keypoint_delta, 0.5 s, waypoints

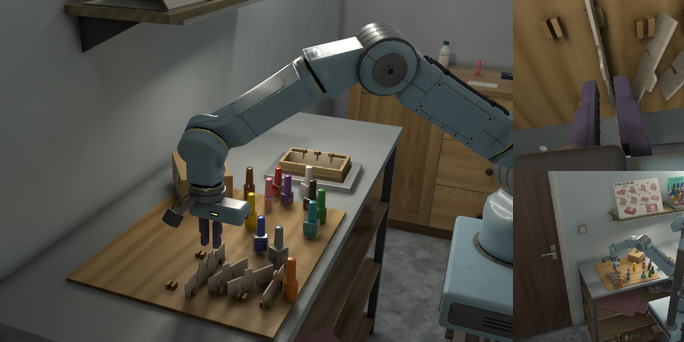R -80 555 926, 0 100 0, 92 0 -39, 13. Base. Camera 634, 1 41 91, 100 -2 0

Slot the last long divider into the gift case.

R503533500500500500500500500 B500500500
